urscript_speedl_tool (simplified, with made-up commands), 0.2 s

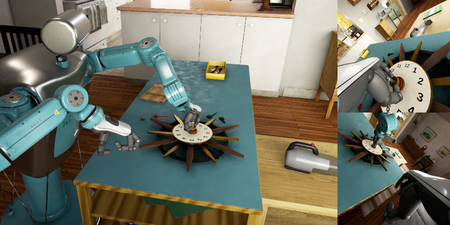R -136 492 673, 0 100 0, 97 0 22, 28, tips 16 17 107, 17 77 107, 6 44 74. L 102 597 993, 0 100 0, -60 0 -80, 11, tips 17 -28 107, 18 -64 108, 6 -45 62. Base. Camera 655, 1 47 88, 100 -1 0

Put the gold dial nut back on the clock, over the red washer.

right: speedl(in_tool([0.000, 0.000, 0.000, 0.00, 0.00, 0.00]), a=5)
right: rq_move(179)
right: set_thumb([0.000, 0.000, 0.000])
right: set_index([0.000, 0.000, 0.000])
right: set_middle([0.000, 0.000, 0.000])
left: speedl(in_tool([-0.003, -0.004, 0.003, -0.01, -0.02, 0.20]), a=5)
left: rq_move(255)
left: set_thumb([0.000, 0.000, 0.000])
left: set_index([0.000, 0.000, 0.000])
left: set_middle([0.000, 0.000, 0.000])
set_base([0.000, 0.000, 0.00])
